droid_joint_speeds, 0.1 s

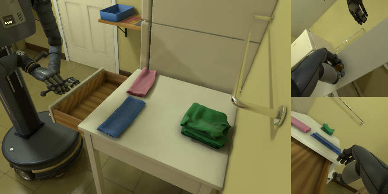R joints 47 45 -93 135 -22 -94 94, 450 -132 876, 50 -3 -87, 86 -7 50, 35, tips 14 22 124, 21 72 126, 4 72 125, -13 72 122, -27 74 109. L joints -9 18 -62 75 -124 -77 134, 357 61 713, 95 -8 -31, -31 3 -95, 9, tips 15 -37 123, 22 -61 125, 4 -61 125, -12 -56 122, -28 -58 109. Torso joints 685. Base. Camera 1050 -683 1422, -27 74 -61, 93 36 4

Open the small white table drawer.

[0.00, 0.00, 0.00, 0.00, 0.00, 0.01, 0.00, 0.64, 0.000, 0.000, 0.000, 0.000, 0.000, 0.000, 0.000, 0.000, 0.000, 0.000, 0.000, 0.000, 0.000, 0.000, 0.000, -0.04, 0.02, -0.02, 0.02, -0.01, -0.03, -0.01, 0.99, 0.000, 0.000, 0.000, 0.000, 0.000, 0.000, 0.000, 0.000, 0.000, 0.000, 0.000, 0.000, 0.000, 0.000, 0.000, 0.000, 0.000, 0.000, 0.00]
